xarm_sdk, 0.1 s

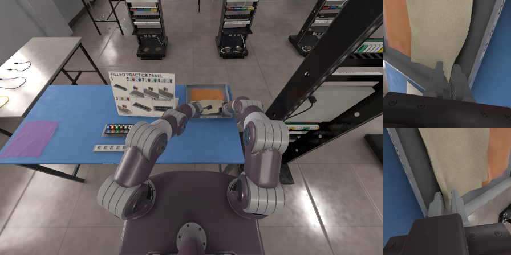R 640 -225 35, 54 1 -84, 84 1 54, 17. L 636 -28 38, 55 0 -83, -83 0 -55, 17. Base. Camera 13 -1 846, 52 0 -86, 0 -100 0
right.set_servo_cartesian([639.9, -225.4, 35.3, 147.4, -0.3, 90.7])
right.set_gripper_position(156)
left.set_servo_cartesian([636.0, -27.7, 37.9, -146.5, 0.2, -89.9])
left.set_gripper_position(156)
base.move(0.0, 0.0, 0.0)

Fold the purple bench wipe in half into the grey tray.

right.set_servo_cartesian([635.1, -224.8, 44.7, 148.5, -0.3, 90.7])
right.set_gripper_position(192)
left.set_servo_cartesian([631.4, -27.6, 48.0, -147.6, 0.2, -89.8])
left.set_gripper_position(192)
base.move(0.0, 0.1, 0.0)
